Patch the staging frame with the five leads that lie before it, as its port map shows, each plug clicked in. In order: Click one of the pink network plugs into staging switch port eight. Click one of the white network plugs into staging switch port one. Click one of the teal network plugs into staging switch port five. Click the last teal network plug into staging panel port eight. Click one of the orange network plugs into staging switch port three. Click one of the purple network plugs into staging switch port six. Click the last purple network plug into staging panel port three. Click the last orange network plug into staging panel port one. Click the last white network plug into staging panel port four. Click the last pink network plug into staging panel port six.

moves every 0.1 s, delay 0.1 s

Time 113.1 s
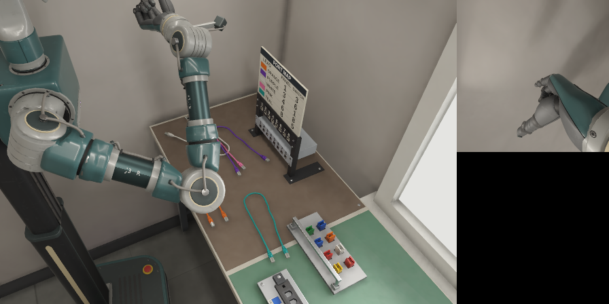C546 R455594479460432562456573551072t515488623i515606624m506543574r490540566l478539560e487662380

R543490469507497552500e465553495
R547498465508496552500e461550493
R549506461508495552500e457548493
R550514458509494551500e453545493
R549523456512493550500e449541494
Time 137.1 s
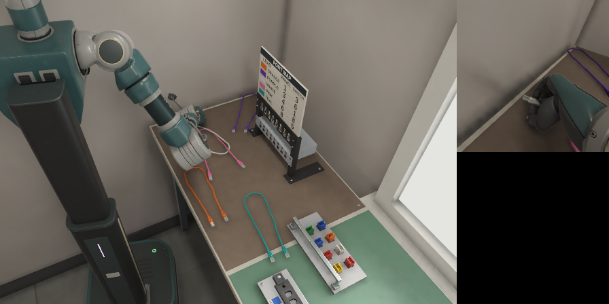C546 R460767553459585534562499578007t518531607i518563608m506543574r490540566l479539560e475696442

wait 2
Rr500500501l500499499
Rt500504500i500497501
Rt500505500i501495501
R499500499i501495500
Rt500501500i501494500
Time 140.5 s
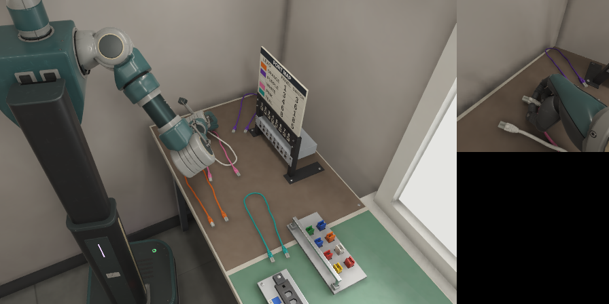C546 R474760538463585537568498573002t518534606i518558609m506545563r489544555l478543550e478687428

R518500477500503499500
R519501477500503499500
R519501477500503500500
R518500476500503500500
R518500476500503500500
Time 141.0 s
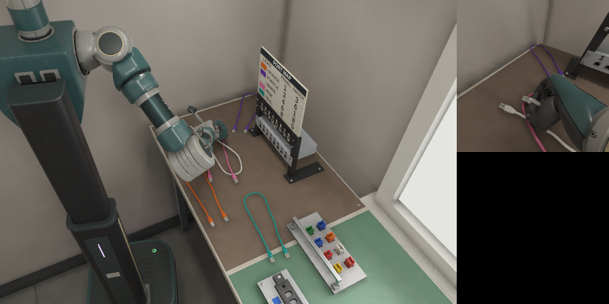C546 R485760526465586538572498570002t518534606i518558609m506545563r489544555l478543550e478681420

R518501476500503500500
R519500477500503500500
R518500478500503500500
R516500480
R514500482500502499500
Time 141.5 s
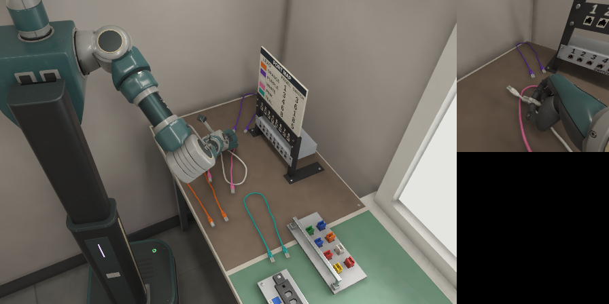C546 R494760514467585540575498566002t518534606i518558609m506545563r489544555l478543550e478674413

R511500486500502499500
R507500490
R504500494500501500500
R503500497
R501500498
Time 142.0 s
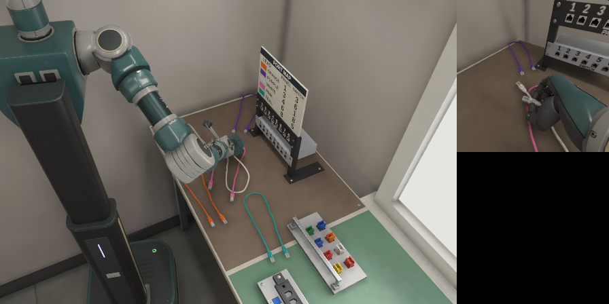C546 R499760508468585541577497564002t518534606i518558609m506545563r489544555l478543550e478670410

hold
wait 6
R499500501
hold
hold
R500498500500503500500
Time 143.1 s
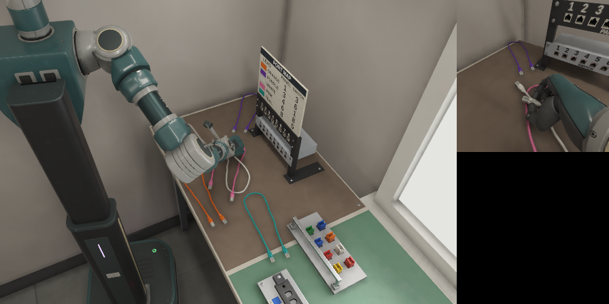C546 R500761508468585541577498564002t518534606i518558609m506545563r489544555l478543550e478670410

R502497498499506500500
R503495495499510500500
R505493494500513499500
R505492493500515499500e471513490
R505492493499516499500
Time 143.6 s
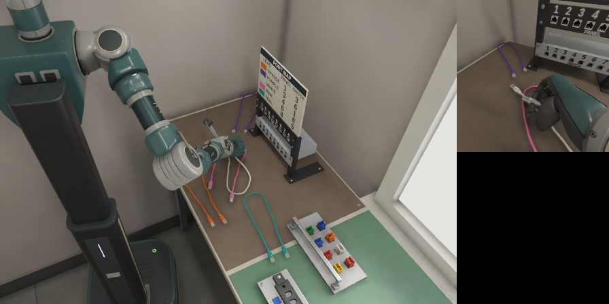C546 R503758505477586546587497549002t518534606i518558609m506545563r489544555l478543550e468675405

R506492494499517500500
R507493494499517500500
R507492493500516499500
R506492493500516499500
R506492493499516499500
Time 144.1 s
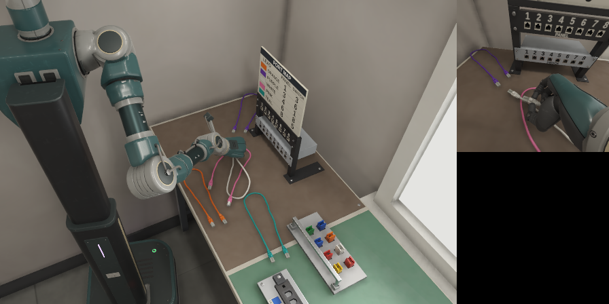C546 R508754501491586550597497524002t518534606i518558609m506545563r489544555l478543550e454681404

R506492495499516500500
R505493496499517500500
R505494497499517500500e482516511
R504495498499517499500e491512511
R504495499499516499500e496510511
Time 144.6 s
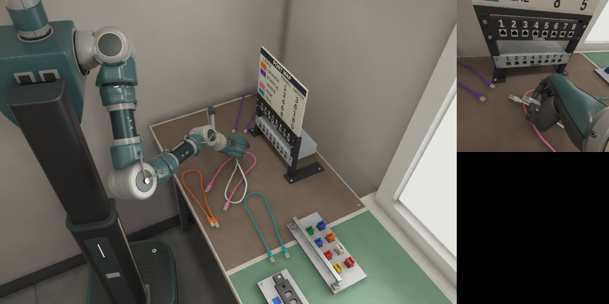C546 R512750498508587549600496491002t518534606i518558609m506545563r489544555l478543550e439691408

R503496501499516500500e498511512
R503496502499515500500e502510512
R503496503499513500500e507507510
R502497502500511500500e510503507
R501498501500508499500e510501504
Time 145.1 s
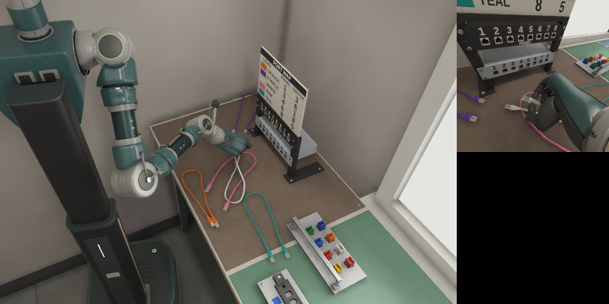C546 R515748498519587546595496468002t518534606i518558609m506545563r489544555l478543550e439695413

R500499500499505499500e510500502
R500499500499503500500e510499500
Re510497499
R500499500500501500500e510496498
Re510496498
